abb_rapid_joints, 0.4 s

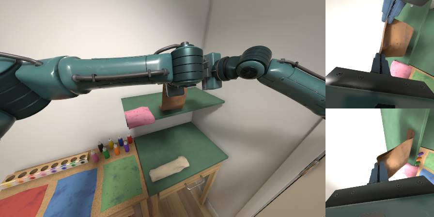R joints 93 68 -65 119 70 -52 -51, 533 -217 1350, 85 40 -35, -35 -7 -93, 3. L joints 112 -3 -84 92 44 -94 3, 512 -118 1348, 93 -6 -37, -37 -6 -93, 3. Torso joints 508. Base. Head -12 30. Camera 118 -19 1461, 85 -18 -50, -21 -98 0
T_ROB_R: MoveAbsJ [93.0,68.2,-65.1,118.9,70.2,-52.2,-50.7], vmax, fine, tool0;
T_ROB_R: g_MoveTo 2.6;
T_ROB_L: MoveAbsJ [111.9,-2.9,-84.4,92.1,43.7,-94.1,3.1], vmax, fine, tool0;
T_ROB_L: g_MoveTo 2.7;
Set_torso [508.2];
Set_base [0.0,0.0,0.0];
Set_head [-12.0,30.1];

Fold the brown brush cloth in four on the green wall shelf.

T_ROB_R: MoveAbsJ [99.3,63.8,-62.4,112.7,79.4,-61.7,-55.0], vmax, fine, tool0;
T_ROB_R: g_MoveTo 0.0;
T_ROB_L: MoveAbsJ [115.1,-4.0,-78.8,86.0,49.7,-95.2,-2.8], vmax, fine, tool0;
T_ROB_L: g_MoveTo 0.0;
Set_head [-12.0,30.2];
